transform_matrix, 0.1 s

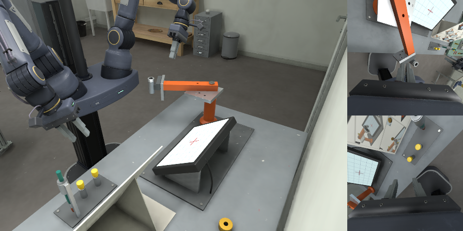R 425 -312 204, 22 32 -92, -67 -64 -38, 40. L 394 202 304, 6 -52 -85, 19 -84 52, 3. Base. Camera 1041 -589 690, -52 64 -57, 78 63 -1
right matrix: 0.707 -0.671 0.223 0.425 -0.703 -0.635 0.319 -0.312 -0.072 -0.382 -0.921 0.204; gripper: 0.040
left matrix: 0.981 0.187 0.056 0.394 0.189 -0.835 -0.517 0.202 -0.050 0.517 -0.854 0.304; gripper: 0.003
base: 0.000 0.000 0.000

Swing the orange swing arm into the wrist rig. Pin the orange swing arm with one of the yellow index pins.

right matrix: 0.772 -0.591 0.233 0.436 -0.634 -0.741 0.222 -0.313 0.041 -0.319 -0.947 0.189
left matrix: 0.995 0.054 0.084 0.397 0.085 -0.898 -0.432 0.201 0.053 0.437 -0.898 0.296; gripper: 0.007
